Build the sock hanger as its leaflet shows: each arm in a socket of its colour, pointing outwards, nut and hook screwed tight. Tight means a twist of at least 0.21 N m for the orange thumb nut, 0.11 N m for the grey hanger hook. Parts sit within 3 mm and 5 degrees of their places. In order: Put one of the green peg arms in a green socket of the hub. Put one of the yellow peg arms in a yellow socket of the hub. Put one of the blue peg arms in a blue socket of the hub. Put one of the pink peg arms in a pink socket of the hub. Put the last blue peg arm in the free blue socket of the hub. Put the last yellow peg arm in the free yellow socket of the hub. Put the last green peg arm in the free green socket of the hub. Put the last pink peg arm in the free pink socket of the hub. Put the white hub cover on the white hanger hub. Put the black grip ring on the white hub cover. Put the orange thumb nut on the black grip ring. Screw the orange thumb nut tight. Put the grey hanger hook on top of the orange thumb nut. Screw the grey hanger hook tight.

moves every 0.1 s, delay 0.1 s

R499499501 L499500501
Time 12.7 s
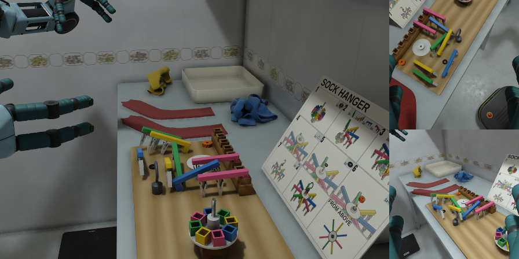C524 R448544366538507592592506461112t519434631i519566631m481566631r481434631e364575344 L432533490550573453425509435112t519566631i519434631m481434631r481566631e389542572

B501500503
B504501512
B509502525
B513504537
B517505547
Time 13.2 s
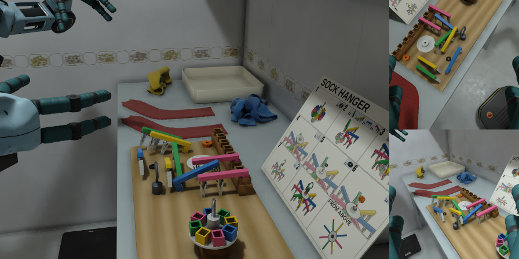C524 R457544375532507595594506468112t519434631i519566631m481566631r481434631e376575347 L432533498553573457430510430112t519566631i519434631m481434631r481566631e384542577

L500500502 B520506557
B523507565
B525508570
R498499501 B526508574
B526508576
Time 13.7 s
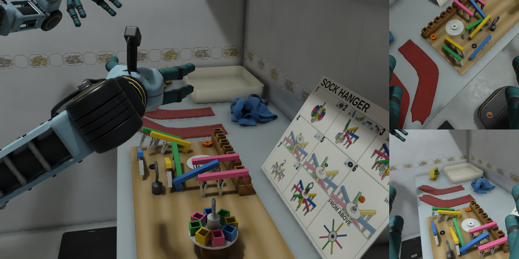C524 R486544412508507599599506492112t519434631i519566631m481566631r481434631e414575365 L432533525562573471449509414112t519566631i519434631m481434631r481566631e365542589

B526509576
B526508574
B525507570
B522507563
B519506555
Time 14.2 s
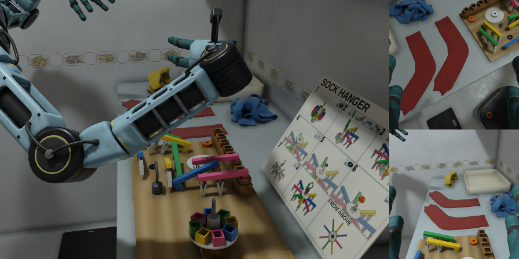C524 R505544455483507598598506517112t519434631i519566631m481566631r481434631e444575388 L425533551567573487472509405112t519566631i519434631m481434631r481566631e346542596

B516505545
B512503535
B508502523
B504501510
hold
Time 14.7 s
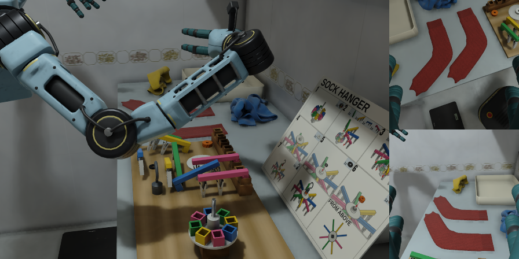C524 R510544481469507595595506530112t519434631i519566631m481566631r481434631e461575409 L418533565568573497485509402112t519566631i519434631m481434631r481566631e331542599

hold
hold
hold
hold
R496503498496501498500t500509500i500491500m500491500r500509500
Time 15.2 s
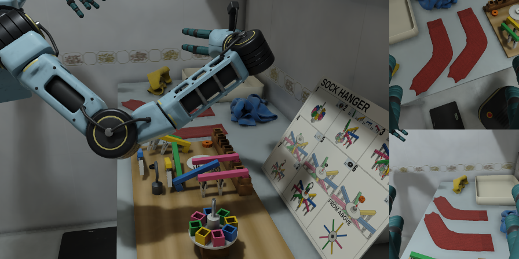C524 R510544480470507595595506530112t519434631i519566631m481566631r481434631e461575409 L418533565568573497485509402112t519566631i519434631m481434631r481566631e332542599

R492507495491501496500t500512500i500488500m500488500r500512500
R488512492482502492500t500511500i500489500m500489500r500511500
R486515491475503489500t500511499i500490499m500490499r500510499
R485516491469504486500t500511500i500489500m500489500r500511500
R485516492466505484500t500511500i500489500m500489500r500511500
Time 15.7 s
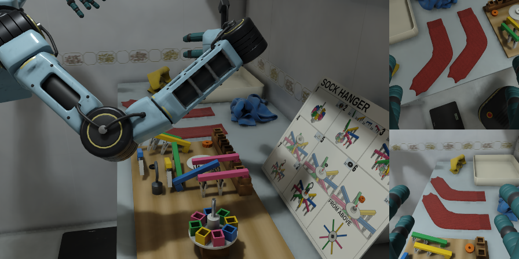C524 R507550478475533591597503526082t519452631i519550631m481550631r481450631e460571402 L418533564568573497485509402112t519566631i519434631m481434631r481566631e332542599

R486515493464505483500t500512500i500488500m500488500r500512500
R486514493464506482500t500512500i500489500m500489500r500511500
R487514494464506482500t500512500i500489500m500489500r500511500
R487514494464507482500t500512500i500488500m500488500r500512500
R486518493465507482500t500512500i500488500m500488500r500512500
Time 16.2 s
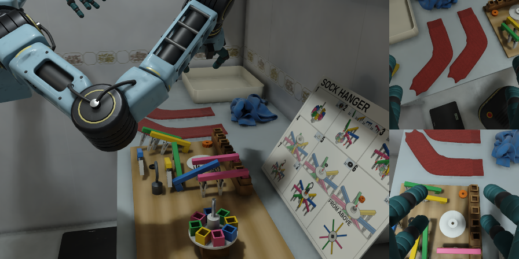C524 R502557475495577564598491519048t519470631i519534631m481534631r481466631e462558393 L418533564568573497485509402112t519566631i519434631m481434631r481566631e332542599

R484522491467507483500t500512500i500488500m500488500r500512500
R480532488474506488500t500506500i500488500m500488500r500512500
R477542486481504494500t500505500i500494500m500494500r500506500e489491483
R476552484491502503500t500501500e478492472
R477558484500500510500t500506499i500493498m500493498r500507498e473506475
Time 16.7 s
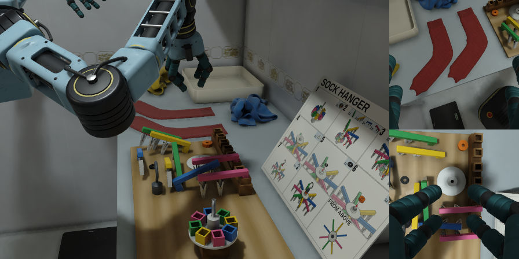C524 R495572470511593534597483516023t519481631i519521632m481521632r481479632e460551388 L418533565568573497485509402112t519566631i519434631m481434631r481566631e332542599

R479562485504500514500t500501500i500497500m500497500r500503500e472521482
R483565487504500514500i500498500m500498500r500502500
R487558489502500511500
R491546493500500508500
R494529495
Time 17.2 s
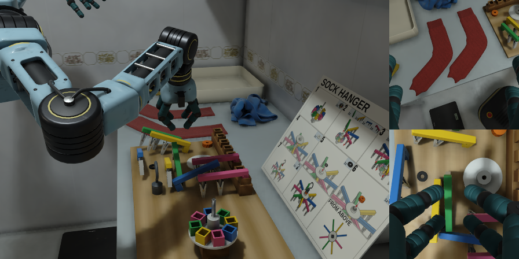C524 R488595466495592538599498516019t519482631i519518631m481518631r481482631e450560383 L418533564568573497485509402112t519566631i519434631m481434631r481566631e332542599

hold
R498506499
hold
hold
hold
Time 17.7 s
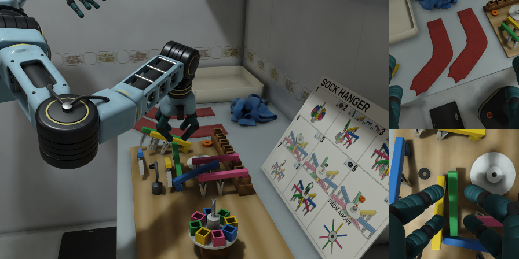C524 R488599465494593537599500516019t519482631i519518631m481518631r481482631e449561382 L418533564568573497485509402112t519566631i519434631m481434631r481566631e332542599

hold
hold
R498499499
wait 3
R498505502
R497512505
R497519509
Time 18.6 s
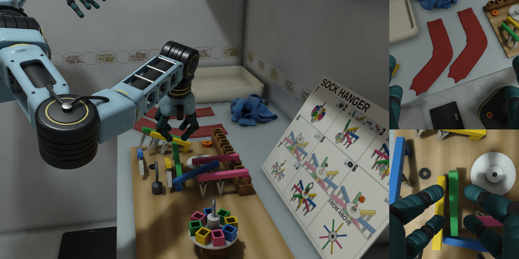C524 R487600466494593537599500516019t519482631i519518631m481518631r481482631e449561383 L418533564568573497485509402112t519566631i519434631m481434631r481566631e332542599

R497523510
R497522510
R497520508
R497518507
R497516506
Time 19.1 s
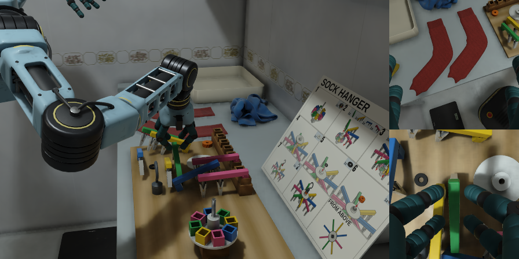C524 R487609469493593537599501516019t519482631i519518631m481518631r481482631e449565385 L418533564568573497485509402112t519566631i519434631m481434631r481566631e332542599

R498513505
R498510504
R499506502
hold
hold
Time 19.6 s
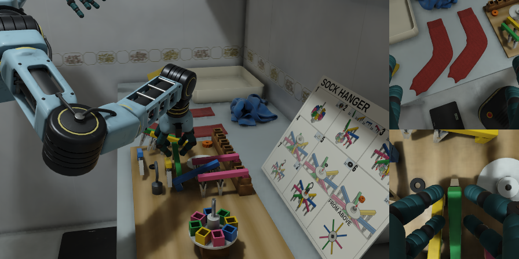C524 R486613471493593537599500516019t519482631i519518631m481518631r481482631e449567386 L418533564568573497485509402112t519566631i519434631m481434631r481566631e332542599

hold
R499492498498499499500t500497500i500502500m500502500r500498500
R499483497496499500500
R499475494493498502500t500498500
R498472491491497505500
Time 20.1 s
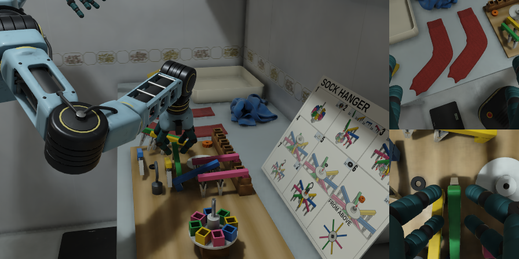C524 R486610470493594534598501517023t519480631i519520631m481520631r481480631e451565386 L418533564568573497485509402112t519566631i519434631m481434631r481566631e332542599

R499476490490497507500
R499484491492497508500
R499492494
R499497496497499503500
hold
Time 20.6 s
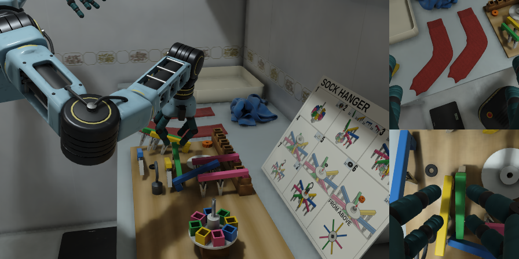C524 R486603467484596524597511520024t519480631i519520631m481520631r481480631e455563389 L418533565568573497485509402112t519566631i519434631m481434631r481566631e332542599

hold
hold
hold
R499505502
R500512505500500499500
R500519509
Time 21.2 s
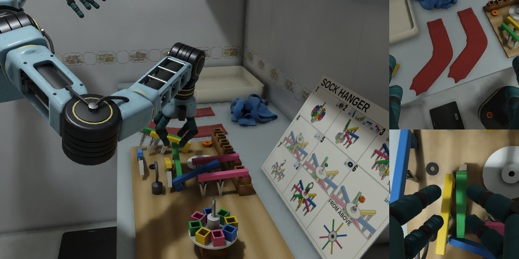C524 R486605468484596523597511520024t519480631i519520631m481520631r481480631e456564390 L418533564568573497485509402112t519566631i519434631m481434631r481566631e332542599

R500523510501501499500
R500522510
R500518508
R500511504500500499500
hold
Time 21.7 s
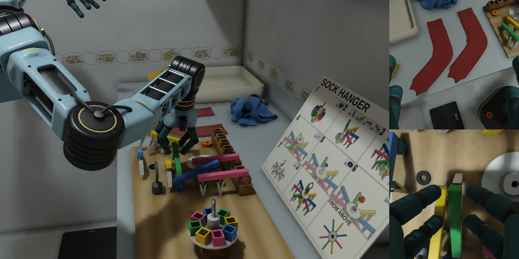C524 R486613471485596524598511519024t519480631i519520631m481520631r481480631e455569393 L418533564568573497485509402112t519566631i519434631m481434631r481566631e332542599

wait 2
R499500500
hold
R499496499
R500488498500500499500e500500500
R500480495
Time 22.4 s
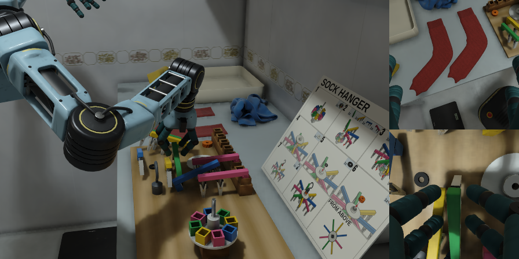C524 R486612471485596524598510520024t519480631i519520631m481520631r481480631e455568393 L418533565568573497485509402112t519566631i519434631m481434631r481566631e332542599

R501474492499499500500
R500474489499499502500
R501480489500499503500
R501488491500499503500
R500494495
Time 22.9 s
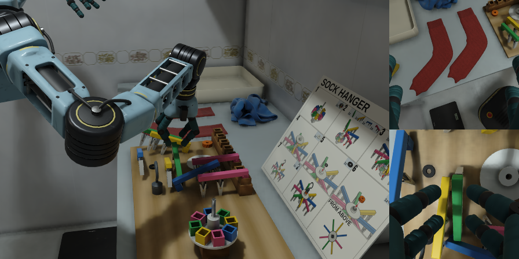C524 R487604468484596523597512520024t519480631i519520631m481520631r481480631e456565391 L418533564568573497485509402112t519566631i519434631m481434631r481566631e332542599

hold
hold
hold
hold
R498506502500500499500
R498512504500501498500
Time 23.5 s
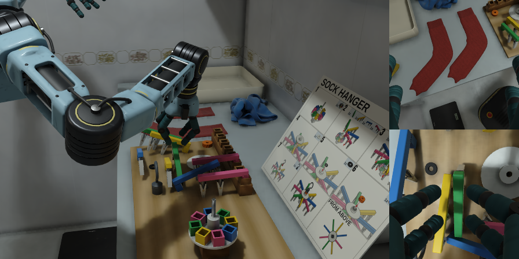C524 R487604468483596523597512521024t519480631i519520631m481520631r481480631e456565391 L418533564568573497485509402112t519566631i519434631m481434631r481566631e332542599

R497520507
R497524509500501498500
R497523509
R498519507
R498511505
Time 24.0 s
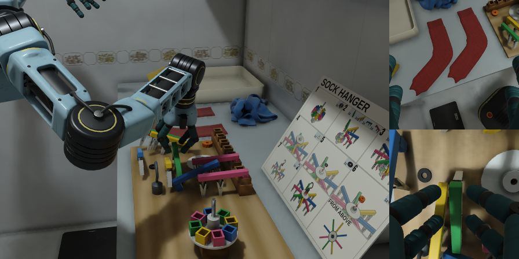C524 R486612471485596523597511520024t519480631i519520631m481520631r481480631e455569393 L418533565568573497485509402112t519566631i519434631m481434631r481566631e332542599

R499505502
hold
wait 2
Rt500506500i500495500m500495500r500505500
hold
Rt500506500i500495500m500495500r500505500
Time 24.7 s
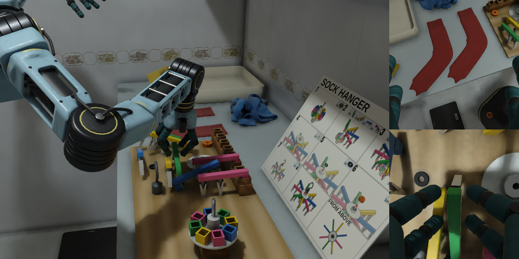C524 R486614472485596523597510520019t519483631i519518631m481518631r481482631e455569394 L418533564568573497485509402112t519566631i519434631m481434631r481566631e332542599

Rt500506500i500494500m500494500r500505500
Rt500506500i500495500m500495500r500505500
Rt500501500i500499500m500497500r500506500
Rt500511494i500483492m500484492r500516492
Rt500521488i500467480m500468481r500531481
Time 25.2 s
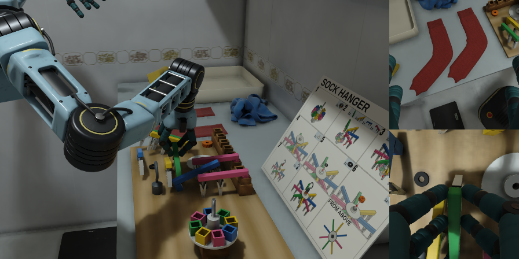C524 R486613472485596523597510520011t519487632i519515632m481514632r481487632e455569394 L418533565568573497485509402112t519566631i519434631m481434631r481566631e332542599

R500498501t500529481i500458468m500458468r500540469
R500494504t500527483m500459469r500538471
R501486507t500526484
R503477511500501499500
R507467508499503496500r500537472
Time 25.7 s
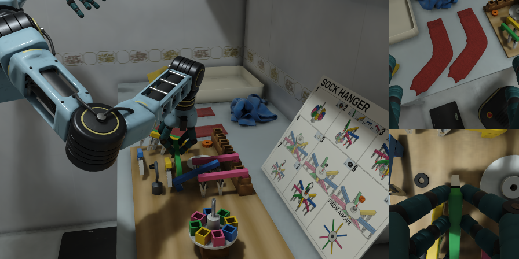C524 R487611473485596523597510520007t519490630i519513631m481513631r481489630e457569396 L418533564568573497485509402112t519566631i519434631m481434631r481566631e332542599

R511458499496506492500e511492507
R517455484494511486500
R523456469492517480500
R529464455491521477500
R534472446492525476500e486456461
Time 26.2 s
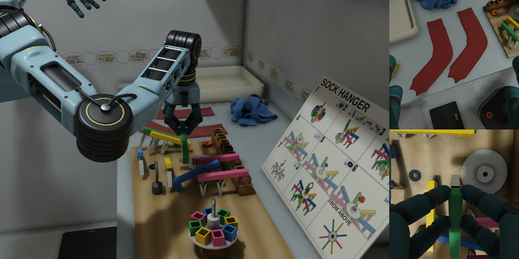C524 R494595469504598517600495506007t519490630i519513631m481513631r481489630e459561392 L418533565568573497485509402112t519566631i519434631m481434631r481566631e332542599

R538480441494525480500e481458462
R540486439496525487500e480476472
R542493438497525497500e486489484
R544500437497526508500e497488494
R543508439497525516500e509483503
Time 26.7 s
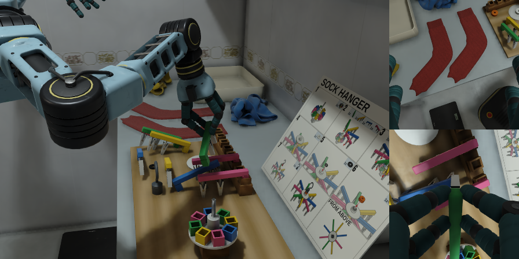C524 R510589445526596505593476473007t519490630i519513631m481513631r481489630e452551381 L418533564568573496485509402112t519566631i519434631m481434631r481566631e332542599

R539514443495523521500e518496515
R534519450495521522500
R526527461494517520500
R519533472494512517500
R511532484495507511500
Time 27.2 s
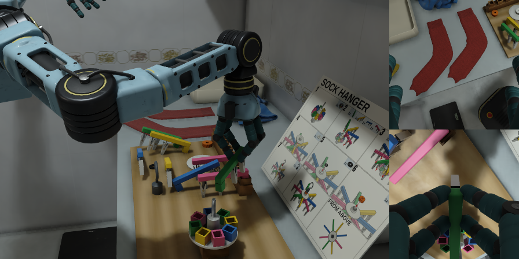C524 R524596424499600495584499447007t519490630i519513631m481513631r481489630e460555390 L418533564568573497485509402112t519566631i519434631m481434631r481566631e332542599

R505525492t500525485m500459468
R501515497498501502500
R499507499
hold
hold
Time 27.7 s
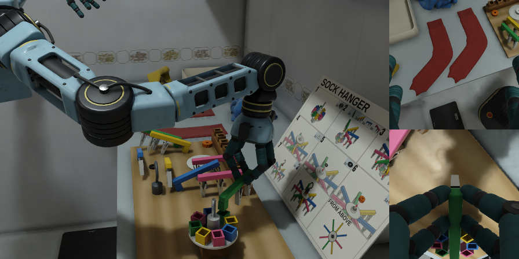C524 R527604420491599492582503443007t519490630i519513631m481513631r481489630e462557393 L418533564568573497485509402112t519566631i519434631m481434631r481566631e332542599

hold
hold
R498502502499499499500
R498504503498499498500
R498507503
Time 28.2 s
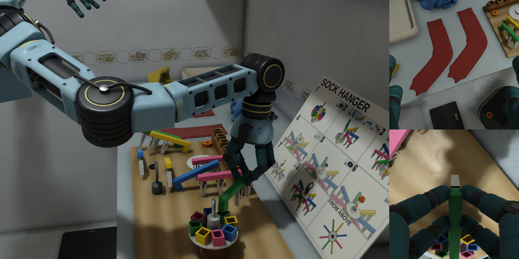C524 R526605421492599491582502443007t519490630i519513631m481513631r481489630e462557393 L418533564568573497485509402112t519566631i519434631m481434631r481566631e332542599

R498510502498499499500
R498513501
R498515500
R499515500
R499513500
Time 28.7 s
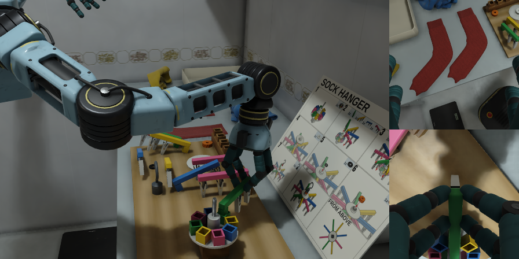C524 R526610421492599489583500444007t519490630i519513631m481513631r481489630e462559394 L418533564568573497485509402112t519566631i519434631m481434631r481566631e332542599

R499508500t500524486i500458467m500459467
hold
hold
hold
Rt500519490i500466478m500467478r500530481
Rt500507497i500487494m500487494r500511495
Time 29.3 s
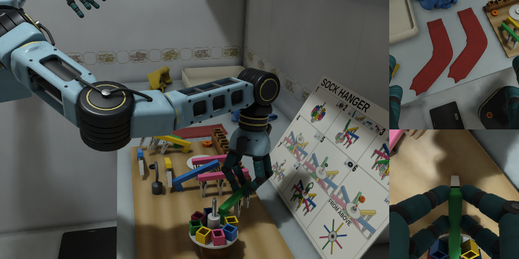C524 R526612421492599489583500444007t519490630i519513631m481513631r481489630e462560394 L418533564568573497485509402112t519566631i519434631m481434631r481566631e332542599

Rt500499500i500501500m500501500r500499500
Rt500497500i500503500m500503500r500497500
R499500499t500495500i500505500m500505500r500495500
Rt500493500i500506499m500506499r500493500
Rt500494501i500504500m500505500
Rm500503500
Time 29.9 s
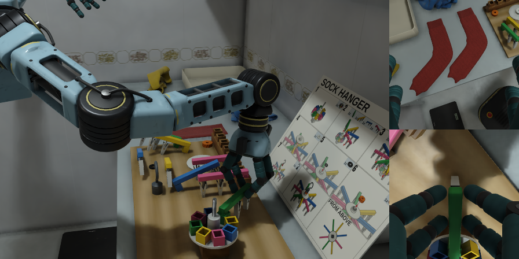C524 R526612421492599489583500444020t519483630i519519631m481519631r481483631e461560394 L418533564568573497485509402112t519566631i519434631m481434631r481566631e332542599

R499498500
R499493500t500499500
R498486501500501499500
R495477503500505497500
R491471507500511493500
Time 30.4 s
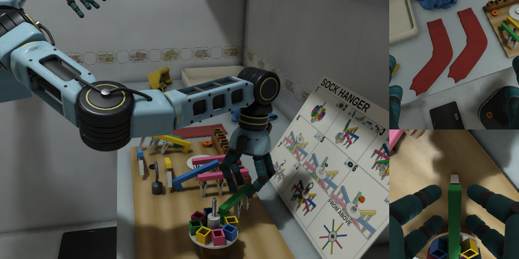C524 R526610421493599489583500443024t519480631i519521631m481520631r481480631e461558393 L418533564568573497485509402112t519566631i519434631m481434631r481566631e332542599

R482473515501523486500e485485476
R474479522504534479500
R469487528508540478500e476473467
R467493531511540479500e475492475
R467497532515541482500e474518485
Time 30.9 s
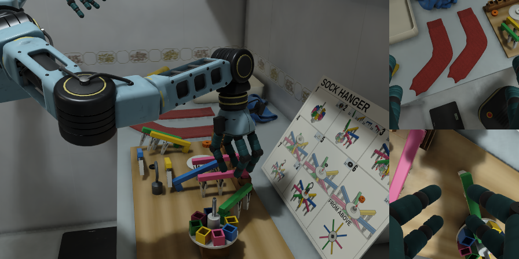C524 R519601428513599492554486417024t519480631i519521631m481520631r481480631e454550382 L418533564568573497485509402112t519566631i519434631m481434631r481566631e332542599

R465500533519546484500e473536493
R463500534522553488500e474543499
R460501537523558493500e482540507
R458501540521560499500e494535515
R458502543516561504500e514517520
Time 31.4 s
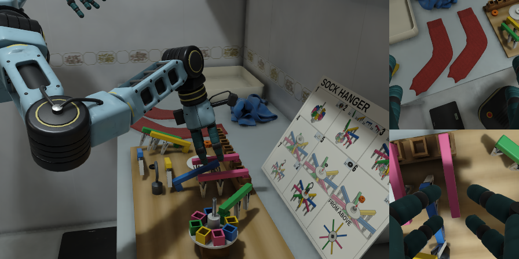C524 R505602443529596502487506401024t519480631i519521631m481520631r481480631e445565382 L418533564568573497485509402112t519566631i519434631m481434631r481566631e332542599

R460504543510561508500e530504526
R462506541501561510500e541504540
R464508539493559510500e545507554
R466509537486554507500e550492558
R469510534482549503500e551474557
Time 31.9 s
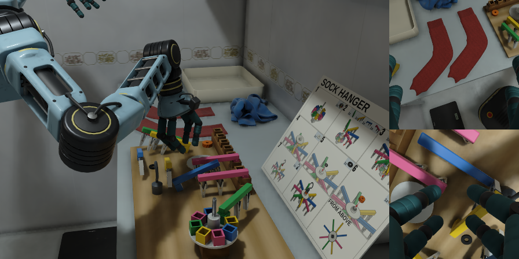C524 R489604460516598488417507445024t519480631i519521631m481520631r481480631e460568398 L418533564568573497485510402112t519566631i519434631m481434631r481566631e332542599

R477510525482539500500e543467548
R484509515485529498500e530473538
R491507507490518498500e517483523
hold
hold
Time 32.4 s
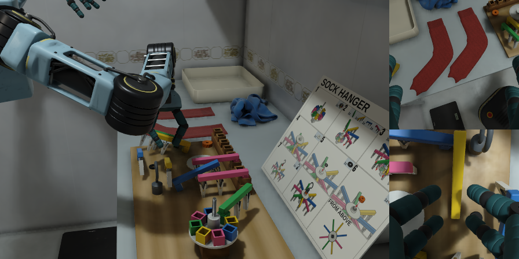C524 R481608468505593463401500486024t519480631i519521631m481520631r481480631e472559412 L418533565568573497485509402112t519566631i519434631m481434631r481566631e332542599

R499500499
hold
hold
hold
R499505496e500497497
R500512493e501492495
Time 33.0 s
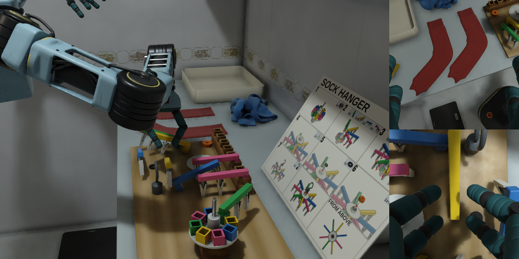C524 R481609468505593463401500488024t519480631i519521631m481520631r481480631e472559412 L418533565568573497485509402112t519566631i519434631m481434631r481566631e332542599

R500520490e500492492
R501524488e500491491
R500523489
R500518491
R500511494
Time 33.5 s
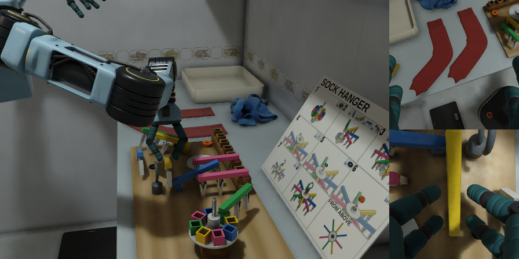C524 R481616465505593462401500488024t519480631i519521631m481520631r481480631e472556410 L418533565568573497485509402112t519566631i519434631m481434631r481566631e332542599

hold
R499502498
hold
hold
hold
Rt500505500i500494500m500495500r500504500
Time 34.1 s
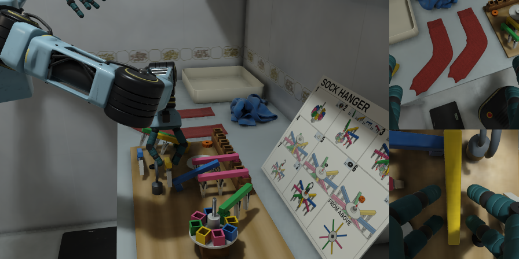C524 R481619464505593463401500488024t519480631i519521631m481520631r481480631e471556409 L418533565568573497485509402112t519566631i519434631m481434631r481566631e332542599

hold
hold
Rt500505500i500494499m500495500r500504500
Rt500505500i500494499m500495500r500504500
Rt500505500i500495500r500504500
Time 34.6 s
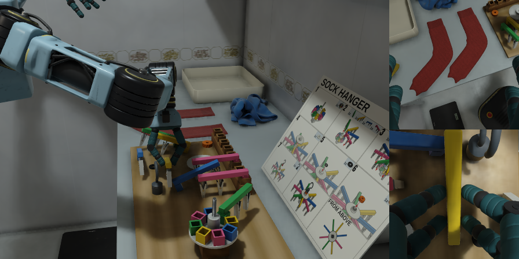C524 R481619464505593463401500488011t519486631i519514631m481514631r481485631e471556409 L418533565568573497485509402112t519566631i519434631m481434631r481566631e332542599

Rt500499500i500501500m500500501r500501500
Rt500511495i500483492m500484493r500515493
Rt500522488i500468480m500469481r500530482
Rt500529482i500459469m500460469r500539471
Ri500460470m500461471r500538473
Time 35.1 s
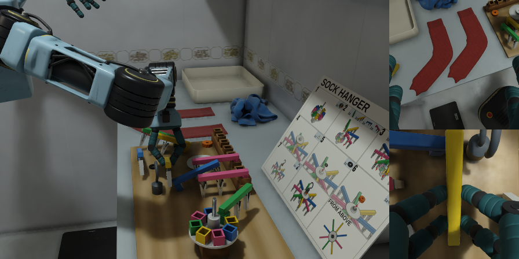C524 R481619464505593463401500488007t519488630i519512631m481512631r481488630e471556409 L418533565568573497485509402112t519566631i519434631m481434631r481566631e332542599

Rt500527484
R500497500t500526484
R500492499
R500481498501500500500
R501468497502499500500
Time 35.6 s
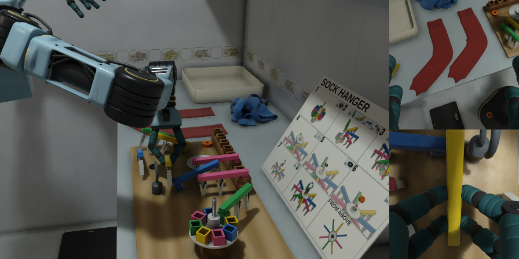C524 R482616464505593463401500488007t519489630i519512630m481511630r481488630e471556408 L418533565568573497485509402112t519566631i519434631m481434631r481566631e332542599

R505456490505494500500
R512449480511486500500
R521448466516476498500
R529453452519467495500
R536461441517459491500
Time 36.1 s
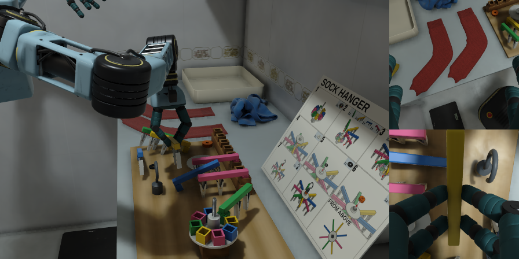C524 R486600457511597477404504471007t519489630i519512630m481511630r481488630e468547397 L418533565568573496485509402112t519566631i519434631m481434631r481566631e332542599

R540470434510454489500
R544478431502452490500
R546485430493451493500
R548491429487451499500e472486486
R549498428484452506500
